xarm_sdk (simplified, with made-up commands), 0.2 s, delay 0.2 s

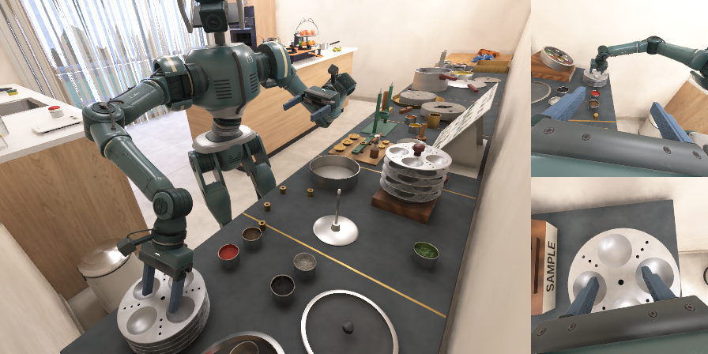R 572 -490 852, 19 -42 -88, -91 -42 0, 73. L 407 52 1095, 3 -98 -20, -100 -5 7, 110. Base. Camera 1002 -474 1350, -72 46 -52, 57 82 -7
right.set_servo_cartesian([572.4, -490.3, 852.1, 179.7, -27.8, -64.8])
right.set_gripper_position(562)
left.set_servo_cartesian([407.1, 51.8, 1094.6, 161.0, -77.7, -68.7])
left.set_gripper_position(850)
base.move(0.0, 0.0, 0.0)

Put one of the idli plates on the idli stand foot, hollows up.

right.set_servo_cartesian([572.5, -490.5, 851.3, 179.8, -27.9, -64.9])
right.set_gripper_position(109)
base.move(-0.3, 0.0, 0.0)
